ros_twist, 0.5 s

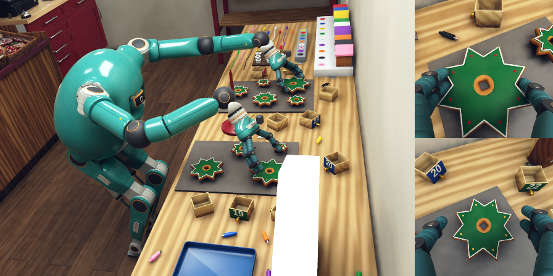R 764 -396 84, 58 -30 -75, -40 -92 6, 111, tips 0 -65 145, 12 64 147, -12 64 147. L 803 206 36, 58 -23 -78, -43 -90 -6, 103, tips 0 61 146, 12 -60 147, -12 -60 147. Base. Camera 920 -1399 866, -27 79 -56, 96 23 -14

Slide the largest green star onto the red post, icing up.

right_twist: {linear: {x: 0.000, y: 0.000, z: 0.000}, angular: {x: 0.00, y: 0.00, z: 0.00}}
right_gripper: {position: 0.111}
right_thumb: {thumb_x: 0.000, thumb_y: 0.000, thumb_z: 0.000}
right_index: {index_x: 0.000, index_y: 0.000, index_z: 0.000}
right_middle: {middle_x: 0.000, middle_y: 0.000, middle_z: 0.000}
left_twist: {linear: {x: 0.000, y: -0.001, z: 0.005}, angular: {x: 0.00, y: 0.00, z: 0.00}}
left_gripper: {position: 0.081}
left_thumb: {thumb_x: 0.000, thumb_y: -0.039, thumb_z: 0.003}
left_index: {index_x: 0.000, index_y: 0.028, index_z: 0.003}
left_middle: {middle_x: 0.000, middle_y: 0.031, middle_z: 0.004}
cmd_vel: {linear: {x: 0.000, y: 0.000}, angular: {z: 0.000}}
